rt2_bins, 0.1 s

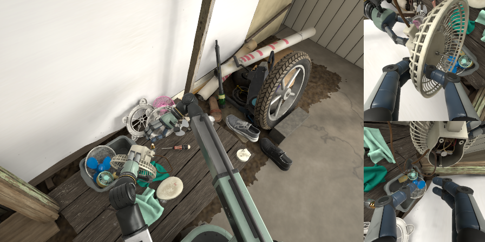R 678 -224 430, 9 88 -47, 28 43 86, 33, tips 0 -25 145, 12 24 147, -12 25 147. L 609 -83 508, 58 -50 -65, -25 65 -72, 0, tips 0 -2 140, 12 -14 147, -12 -14 146. Camera 250 83 1340, 36 -43 -82, -68 -72 8

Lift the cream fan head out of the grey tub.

0 128 124 130 128 128 128 189 128 128 128 128 128 128 128 128 128 128 128 128 128 128 128 255 128 128 128 128 128 128 128 128 128
